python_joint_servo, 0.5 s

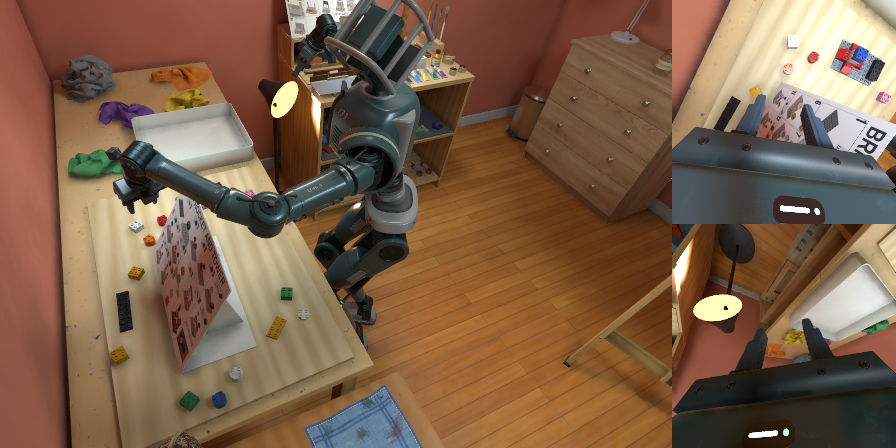R joints 118 106 -84 138 -91 98 -135, 309 -414 287, 47 -12 -88, 25 97 0, 50. L joints 90 50 -70 64 -88 87 -28, 611 352 256, 29 -27 -92, -67 -74 0, 50. Torso joints 381. Base. Camera 113 1136 1037, 0 -71 -71, -99 -7 7
right.servo_j([2.054, 1.852, -1.458, 2.415, -1.591, 1.702, -2.359])
right.gripper.move(0.050)
left.servo_j([1.564, 0.864, -1.222, 1.114, -1.534, 1.519, -0.489])
left.gripper.move(0.050)
torso.move(0.381)
base.move(0.000, 0.000, 0.000)

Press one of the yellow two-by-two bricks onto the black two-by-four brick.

right.servo_j([2.054, 1.849, -1.459, 2.415, -1.592, 1.703, -2.357])
left.servo_j([1.563, 0.864, -1.222, 1.112, -1.534, 1.518, -0.491])
base.move(-0.033, 0.082, -0.114)
